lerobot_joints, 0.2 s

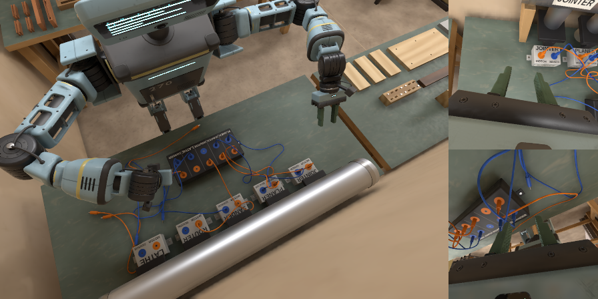R joints 130 43 -109 103 -55 84 -104, 421 -181 156, -41 18 -90, -39 -92 -1, 46. L joints 145 87 -116 111 83 -56 17, 525 463 200, 61 -11 -79, -18 -98 0, 44. Torso joints 422. Base. Camera 725 -95 935, -34 19 -92, 45 89 2
{"right_j1.pos": 130.3, "right_j2.pos": 42.6, "right_j3.pos": -109.2, "right_j4.pos": 102.7, "right_j5.pos": -54.7, "right_j6.pos": 84.2, "right_j7.pos": -103.6, "right_grip.pos": 41, "left_j1.pos": 144.9, "left_j2.pos": 86.6, "left_j3.pos": -116.3, "left_j4.pos": 110.8, "left_j5.pos": 82.6, "left_j6.pos": -55.9, "left_j7.pos": 16.6, "left_grip.pos": 40, "t1.pos": 422.4, "forward.pos": 0.0, "left.pos": 0.0, "turn_left.pos": 0.0}

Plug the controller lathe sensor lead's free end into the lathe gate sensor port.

{"right_j1.pos": 122.9, "right_j2.pos": 41.0, "right_j3.pos": -108.1, "right_j4.pos": 84.5, "right_j5.pos": -44.8, "right_j6.pos": 96.9, "right_j7.pos": -117.6, "right_grip.pos": 41, "left_j1.pos": 144.8, "left_j2.pos": 86.5, "left_j3.pos": -116.3, "left_j4.pos": 110.8, "left_j5.pos": 82.6, "left_j6.pos": -55.8, "left_j7.pos": 16.6, "left_grip.pos": 40, "t1.pos": 422.4, "forward.pos": 0.0, "left.pos": 0.0, "turn_left.pos": 0.0}
